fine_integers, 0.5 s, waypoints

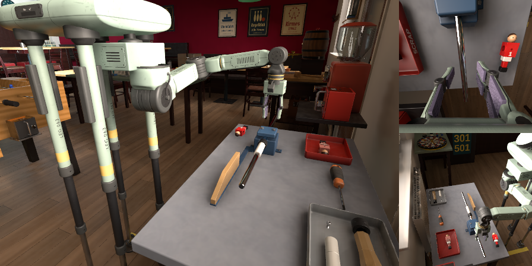R 594 366 890, 1 1 -100, -100 9 -1, 47. Base. Camera 700 -639 1177, -39 85 -36, 91 41 -1
59391,36623,88982,-21131,23079,51,4662,0,0,0

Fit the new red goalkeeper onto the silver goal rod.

47755,39023,86982,-20654,23729,29,4664,51,-55,-2
